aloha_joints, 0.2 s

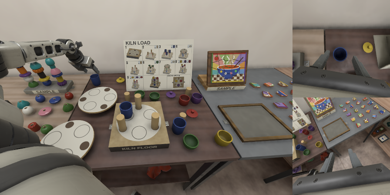R joints 148 105 -115 129 -88 83 12, 371 -367 292, 61 19 -77, 30 -95 0, 44. L joints 103 80 -120 61 -79 46 -1, 474 664 108, 47 17 -87, 34 -94 0, 71. Torso joints 373. Base. Head 32 43. Camera 111 44 472, 63 39 -68, 53 -85 0
[1.805, 1.394, -2.095, 1.070, -1.384, 0.811, -0.013, 0.65, 2.577, 1.825, -2.003, 2.256, -1.530, 1.452, 0.204, 0.40, 0.373, 0.000, 0.000, 0.000, 0.555, 0.742]

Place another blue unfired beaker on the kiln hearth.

[1.785, 1.380, -2.096, 1.045, -1.359, 0.795, -0.033, 0.65, 2.577, 1.825, -2.003, 2.256, -1.529, 1.452, 0.203, 0.40, 0.373, 0.000, 0.000, 0.000, 0.556, 0.739]
